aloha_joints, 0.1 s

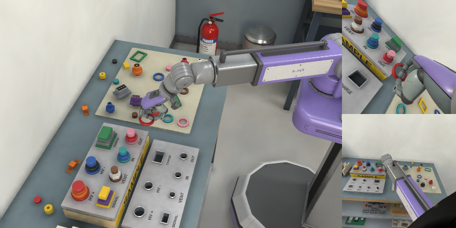R joints -37 94 119 -13 -64 24, 613 404 127, -7 -3 -100, 96 27 -8, 0, tips 18 38 104, 20 54 103, 7 33 76, -8 29 69, -17 31 62. Torso joints 696. Base. Camera 230 1204 1086, 25 -64 -72, -93 -38 1
[-0.654, 1.639, 0.119, -0.231, -1.113, 0.421, 0.00, 0.018, 0.038, 0.104, 0.020, 0.054, 0.103, 0.007, 0.033, 0.076, -0.008, 0.029, 0.069, -0.017, 0.031, 0.062, 0.696, 0.000, 0.000, 0.000]

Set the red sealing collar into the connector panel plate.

[-0.729, 1.637, 0.135, -0.250, -1.121, 0.476, 0.00, 0.018, 0.041, 0.102, 0.020, 0.051, 0.101, 0.007, 0.033, 0.076, -0.008, 0.029, 0.068, -0.016, 0.031, 0.062, 0.696, 0.000, 0.000, 0.000]
